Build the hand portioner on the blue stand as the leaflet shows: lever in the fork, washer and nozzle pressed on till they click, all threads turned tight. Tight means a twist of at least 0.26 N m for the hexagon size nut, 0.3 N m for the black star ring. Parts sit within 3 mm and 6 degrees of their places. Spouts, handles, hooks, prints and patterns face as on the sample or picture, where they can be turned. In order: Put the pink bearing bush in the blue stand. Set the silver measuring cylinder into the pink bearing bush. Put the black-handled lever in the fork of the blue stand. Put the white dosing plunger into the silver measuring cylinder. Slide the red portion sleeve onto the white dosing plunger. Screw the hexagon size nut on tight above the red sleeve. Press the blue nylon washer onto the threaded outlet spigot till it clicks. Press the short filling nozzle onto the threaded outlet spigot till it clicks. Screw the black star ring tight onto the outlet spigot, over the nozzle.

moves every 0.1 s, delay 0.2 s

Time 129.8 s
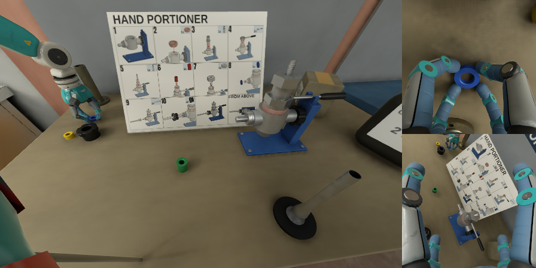C543 R553458272437553557573515567126t500427623i572500623m500572623r428500623e632475209 L396581358501600501481501402031t500520623i524500623m500476623r477500623e380477307 E530543

Lt500501500i501500500r504500500
L501501500r505500500
Lt500491497i489500496m500511496r509500496
Lt500484492i478500489m500522490r519500489
Lt500479488i470500483m500530484r526500483
Lt500481489
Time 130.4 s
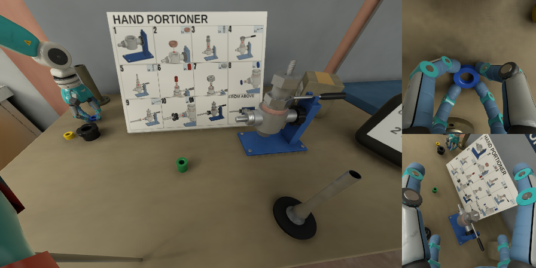C543 R553458272437553557573515567126t500427623i572500623m500572623r428500623e632475209 L396581358501600501481501402028t500518623i523500623m500477622r482500623e380478307 E530543

Lt500483490r523500486
L499498499
L500492499t500484491i471500483r522500487
L502482499t500486493i474500486m500525487r519500490
L507470497501497499500t500489495i478499490m500521490r514499493
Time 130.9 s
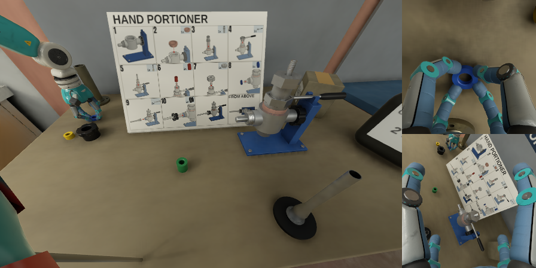C543 R553458272437553557573515567126t500427623i572500623m500572623r428500623e632475209 L396581357501600501481501402024t500515621i522500622m500477622r485500621e380477307 E530543

L512463494500494497500i478499490r514499493
L517459492500488493500i478499489r515499492
L522458490500482489500i478499489r515499492
L527459488498478486500t500487493i476499488m501523489r516499491
L530463487497475484500t500485492i474499486m501525487r519499490
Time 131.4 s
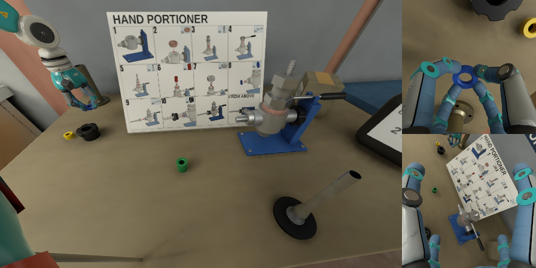C544 R553458272437553557573515567126t500427623i572500623m500572623r428500623e632475209 L402565355506600502491502400025t500516622i522500623m500477622r484500621e376466303 E530543

L534466486496473483500t500484491i471499484m501528485r521499488
L536469485494474483500t500483490i470499483m501529484r522499487
L539473484492475482500i470499483m501529484r522499487
L541477484491475482500t500486492i474499485m501526486r518499489
L543482484489476482500t500488494i476498488m501523489r515498492
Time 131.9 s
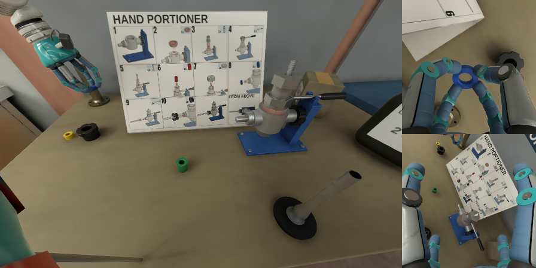C543 R553458272437553557573515567126t500427623i572500623m500572623r428500623e632475209 L420545348534594505537492407025t500515622i522500623m500477622r484500621e373452294 E530543

L544486484488477482500t500489495i478498489m501522490r514498493
L545491484487478482500i478498489m501522490r514498493
L547496484485478482500t500489494i478498489m501522490r514498493
L547501485484480482500i478498489m501522490r514498493
L547504485483481481500i478498489m501522490r514498493
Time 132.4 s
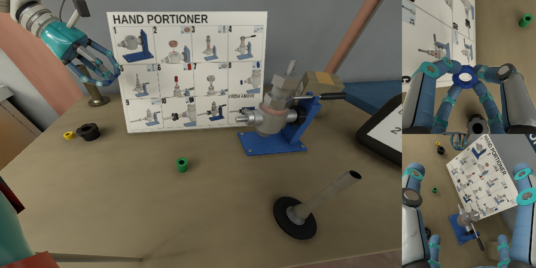C543 R553458272437553557573515567126t500427623i572500623m500572623r428500623e632475209 L445536339561579508565456437025t500516622i522500623m500477622r484500622e373450293 E530543

L547508486482482481500i478498489m501522489r514498493
L547512487481484482500i478498489m501522489r514498493
L547515487480485482500i478498489m501522489r514497493
L546517488479486481500t500488494i476497488m501523488r515497492
L545518489478487481500t500489494i478497488m502522489r514497493
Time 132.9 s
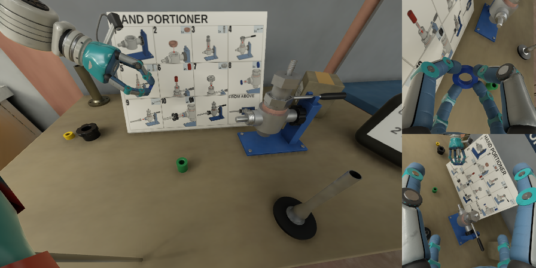C543 R553458272437553557573515567126t500427623i572500623m500572623r428500623e632475209 L471540332582556510557420482025t500516622i522500623m500477623r484500622e375467301 E530543

L545518489477489481500i477497488m502522489r514497493
L546518489476491480500i477497488m502522489r514497493
L546518490476492481500i477497488m502522489r514497493e530566486
L545517490477494482500t500488494i476497488m502523488r515497493e535558486
L543515490478496482500t500486492i474497485m502526485r518497490e538551485
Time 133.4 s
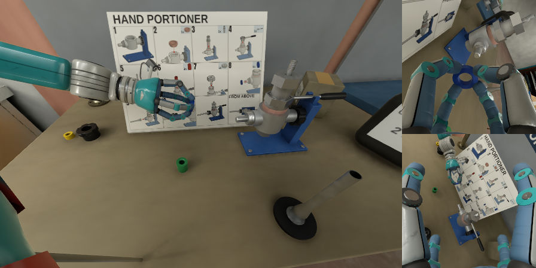C544 R553458272437553557573515567126t500427623i572500623m500572623r428500623e632475209 L497550326595528511523408531025t500516622i522500623m500477623r484500622e383506299 E530543

L537512492481497485500t500489494i477497488m502522488r514497493
L528508493486498489500i477497488m502522488r514497493
L515503496492499494500i477497488m502522489r513497493
Li477497488m502522489r513497493
Li477497488m502522489r513497493
